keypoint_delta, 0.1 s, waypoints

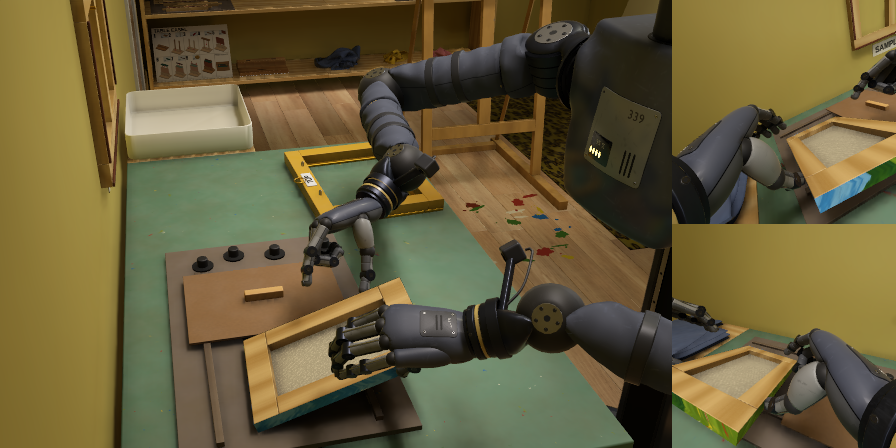R 0 586 893, -9 73 -67, -90 -35 -26, 50, tips 15 2 124, 15 91 126, 6 44 74, -10 40 66, -21 39 60. L 44 578 714, -47 83 32, 88 46 9, 73, tips 17 -2 124, 21 -90 125, 4 -91 125, -12 -91 122, -28 -93 108. Camera 688, 0 48 88, 100 0 0

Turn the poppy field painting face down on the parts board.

R504521499496498498504501501t502502500i500499500m500500500r500500500l500500500 L504522499496497499504502500t502499500i500500500m500501500r500500500l500500500
